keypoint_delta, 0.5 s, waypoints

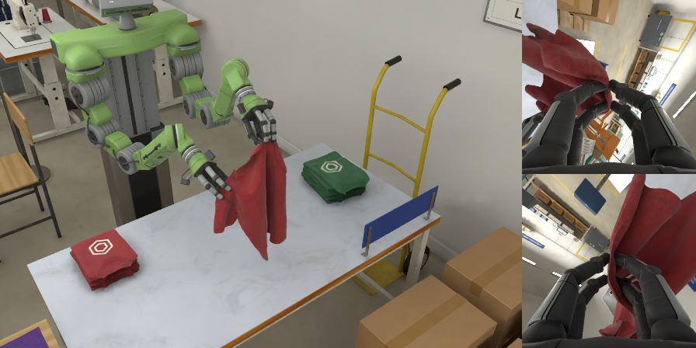R -116 938 1264, 66 42 -63, 35 57 74, 0, tips 19 -4 148, 18 11 148, -18 7 148, -18 -7 148. L 15 800 1342, 40 57 -71, 51 -79 -35, 0, tips 19 5 147, 18 -10 146, -18 -8 146, -18 8 148. Base. Camera 1322, 0 57 82, 100 1 0

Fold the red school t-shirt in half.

R512471486491506497484513494t499534475i500453464m500454464r500545464 L525515505500492496500493495t500468477i500543469m500544467r500453462 B500500500
